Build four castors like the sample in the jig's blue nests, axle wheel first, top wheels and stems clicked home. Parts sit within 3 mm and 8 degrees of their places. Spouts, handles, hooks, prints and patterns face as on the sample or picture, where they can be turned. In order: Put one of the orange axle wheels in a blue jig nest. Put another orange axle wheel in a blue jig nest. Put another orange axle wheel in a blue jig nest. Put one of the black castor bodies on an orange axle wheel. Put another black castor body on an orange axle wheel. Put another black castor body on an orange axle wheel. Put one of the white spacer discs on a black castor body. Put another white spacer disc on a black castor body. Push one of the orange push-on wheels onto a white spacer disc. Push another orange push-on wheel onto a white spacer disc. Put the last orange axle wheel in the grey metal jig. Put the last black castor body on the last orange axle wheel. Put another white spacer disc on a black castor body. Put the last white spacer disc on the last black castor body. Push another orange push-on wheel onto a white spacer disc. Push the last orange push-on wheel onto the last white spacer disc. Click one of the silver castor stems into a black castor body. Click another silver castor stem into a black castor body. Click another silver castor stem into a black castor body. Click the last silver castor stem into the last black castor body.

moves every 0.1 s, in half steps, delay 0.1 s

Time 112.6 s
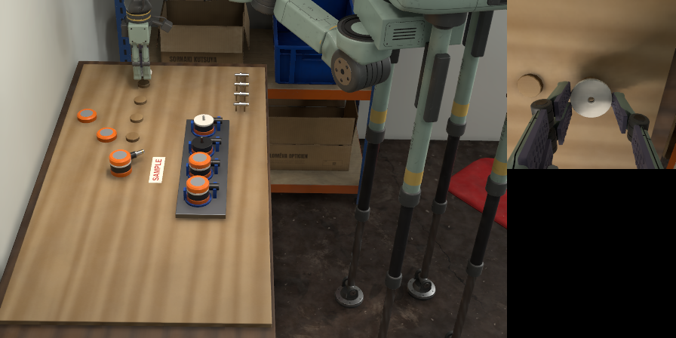C537 R427761710500600500496500600047e513718734

R543450421
R553476404
R560492394
R560500394498498499500
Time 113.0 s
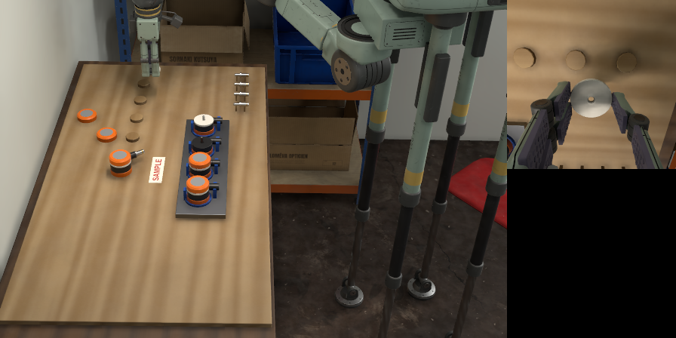C537 R436752692500600501496499600047e514712733

R559502391e492486489
R559502391
R560500389499498497500
R560500389
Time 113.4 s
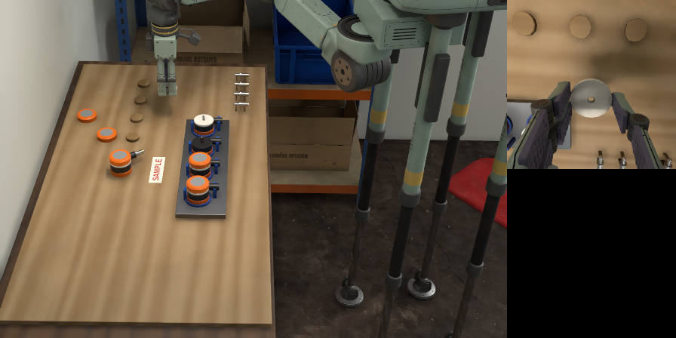C537 R449752669499600501495499600047e513709732

R561502387498498499500
R561502387
R558500395498498499500
R554500397
